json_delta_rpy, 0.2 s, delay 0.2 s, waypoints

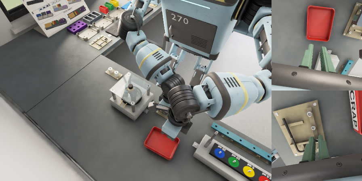R 455 116 33, 0 0 -100, 100 -1 0, 9. L 596 208 172, 0 0 -100, -100 1 0, 19. Base. Camera 872 272 781, -46 -38 -80, -60 80 -3

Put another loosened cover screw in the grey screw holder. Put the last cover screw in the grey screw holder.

{"right": {"position": {"x": 0.0, "y": 0.0, "z": -2.0}, "grip": 0.00}, "left": {"position": {"x": -0.3, "y": -0.6, "z": -0.1}, "rotation": {"roll": 0.1, "pitch": 0.0, "yaw": 0.2}}, "base": {"forward": -0.7, "left": 0.0, "turn_left": 0.0}}
